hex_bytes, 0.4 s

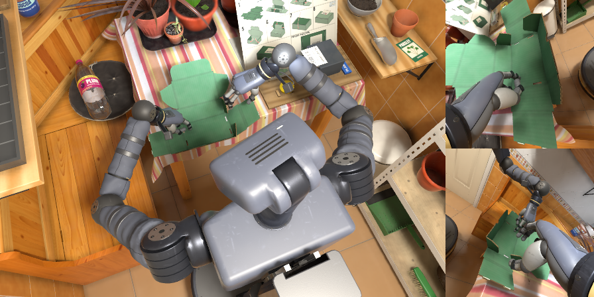R 57 976 640, -17 98 -5, -94 -18 -30, 54, tips 15 12 125, 24 81 125, 6 81 126, -10 40 66, -22 39 59. L -181 1097 585, -13 99 -11, -75 -17 -64, 0, tips 33 -78 94, 29 -110 121, 6 -40 64, -10 -38 59, -22 -37 55. Base. Camera 1880, 0 90 43, 100 0 0

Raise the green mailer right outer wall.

7FFB33A3D9EB8067FC7737FF8177FD7F97F48008007EF800800800800800800800800800800800800800FFF800800800800800800800800800800800800800800800800800800
